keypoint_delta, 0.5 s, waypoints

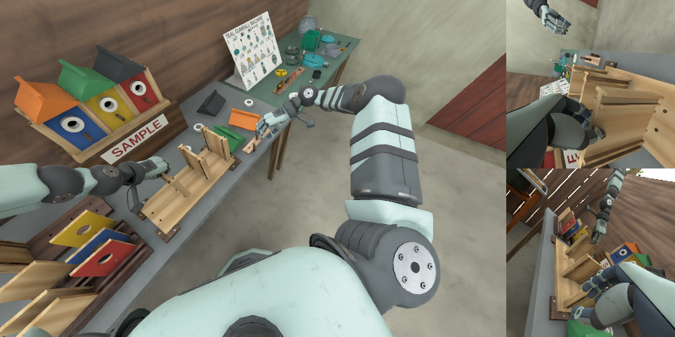R 49 488 452, -32 94 -11, -89 -34 -31, 24, tips 13 21 104, 18 58 106, 3 58 105, -10 58 102. L -310 494 286, -31 91 28, -68 -1 -73, 4, tips 15 -34 105, 18 -52 106, 3 -50 104, -9 -32 49. Base. Camera 1446, 0 85 53, 100 0 0

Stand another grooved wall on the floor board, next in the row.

R499500500505501501497498498t500499500i500500500m500500500r500500500 L501513509501503489495505482t501478490i499512496m500510495r500501500 B500500500
